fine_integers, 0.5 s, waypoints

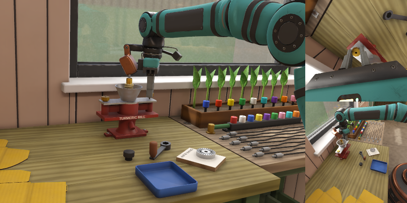R 864 170 139, 0 0 -100, -91 41 0, 23. Camera -184 552 372, 91 -34 -23, -34 -94 7
86400,16979,13933,17110,-26340,57,2296

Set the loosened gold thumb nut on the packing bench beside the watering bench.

83968,11955,14264,11463,-29210,64,0
